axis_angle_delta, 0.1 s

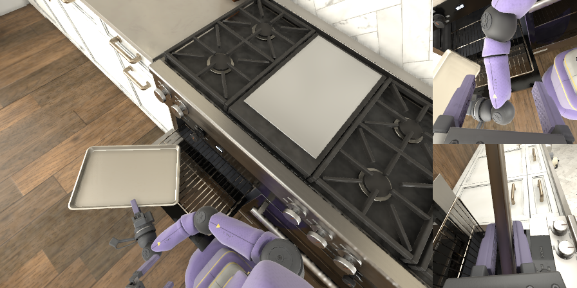R 509 23 226, 95 -28 -15, 12 -11 99, 18. L 271 54 432, 4 -81 -59, -87 26 -41, 68. Camera 266 -74 1020, 23 -34 -91, -72 -69 7

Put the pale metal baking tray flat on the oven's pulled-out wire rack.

right position: 0.0 -0.1 -1.9; rotation: -0.43 -0.90 -0.07 1.5; gripper: 0.0
left position: 0.0 0.0 -2.2
